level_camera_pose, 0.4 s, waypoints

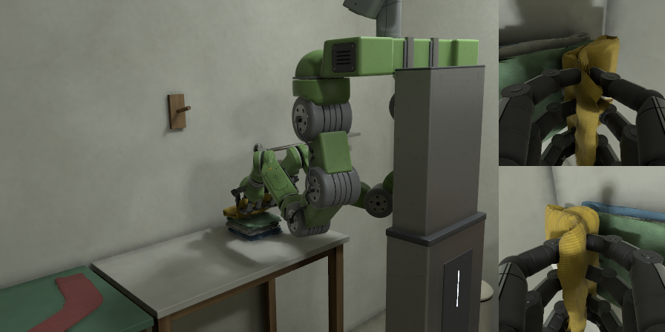R 34 471 1665, -48 74 47, 44 67 -60, 3, tips 18 -11 145, 18 8 142, -18 8 143, -18 -9 144. L -37 470 1614, -30 74 60, -44 -67 60, 3, tips 19 12 145, 18 -7 142, -18 -8 143, -18 9 145. Base. Camera 579, -1 20 98, 100 4 0
R509618666452574547544567440003t500500500i500500500m500500500r500500500 L491618653470574560456433560003t500500500i500500500m500500500r500500500 B500500500

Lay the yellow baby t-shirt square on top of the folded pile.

R510620665452574547544567440000t501527484i500468478m500465476r500537474 L492619652469574560456433560000t500472483i500532479m500534477r500463474
